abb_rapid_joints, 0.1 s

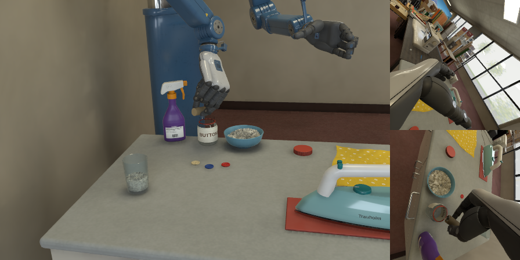R joints 80 31 -139 105 39 -61 87, 528 -263 1017, -31 -42 -85, 92 11 -39, 9, tips 21 45 176, 22 86 178, 10 64 89, -15 60 80, -31 60 72. L joints 2 14 -21 97 0 -9 105, 771 63 1250, 54 -84 -6, -83 -55 6, 136, tips 21 15 175, 30 -148 177, 6 -149 178, -18 -150 173, -40 -147 146. Torso joints 815. Camera 1716 -979 1468, -81 47 -36, 52 85 -5
T_ROB_R: MoveAbsJ [80.1,30.5,-139.4,105.3,38.7,-61.3,87.2], vmax, fine, tool0;
T_ROB_R: g_MoveTo 8.5;
T_ROB_R: Set_thumb [21.2,45.2,176.1];
T_ROB_R: Set_index [21.9,85.9,178.3];
T_ROB_R: Set_middle [9.7,64.1,88.7];
T_ROB_R: Set_ring [-14.5,60.2,79.8];
T_ROB_R: Set_little [-31.3,59.8,72.4];
T_ROB_L: MoveAbsJ [2.3,14.1,-21.0,97.0,-0.3,-8.9,105.0], vmax, fine, tool0;
T_ROB_L: g_MoveTo 136.3;
T_ROB_L: Set_thumb [21.3,15.4,175.3];
T_ROB_L: Set_index [29.9,-148.4,177.0];
T_ROB_L: Set_middle [5.6,-149.0,177.9];
T_ROB_L: Set_ring [-17.8,-149.9,172.6];
T_ROB_L: Set_little [-39.9,-147.0,145.9];
Set_torso [815.5];

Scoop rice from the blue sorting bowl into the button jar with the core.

T_ROB_R: MoveAbsJ [76.2,25.8,-136.4,102.9,39.7,-74.4,85.6], vmax, fine, tool0;
T_ROB_R: g_MoveTo 0.0;
T_ROB_R: Set_thumb [24.1,69.6,168.1];
T_ROB_R: Set_index [25.9,61.0,169.3];
T_ROB_R: Set_middle [9.6,64.1,88.6];
T_ROB_R: Set_ring [-14.8,60.5,79.7];
T_ROB_R: Set_little [-30.6,59.8,72.3];
T_ROB_L: MoveAbsJ [2.4,14.1,-21.0,96.9,-0.3,-8.8,105.0], vmax, fine, tool0;
